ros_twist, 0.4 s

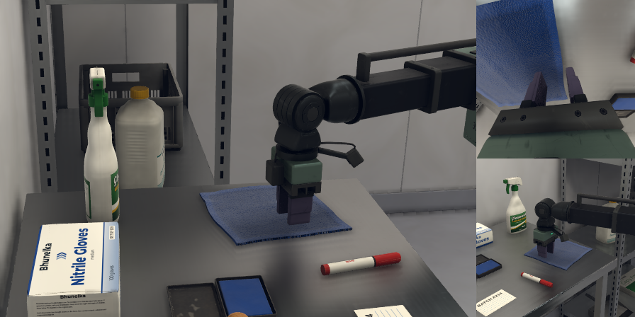R 629 232 945, 0 0 -100, -16 99 0, 36. Camera 956 1414 1519, -18 -91 -37, -98 18 3

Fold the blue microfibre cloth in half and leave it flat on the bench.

twist: {linear: {x: 0.002, y: -0.001, z: -0.008}, angular: {x: 0.00, y: 0.00, z: 0.00}}
gripper: {position: 0.036}
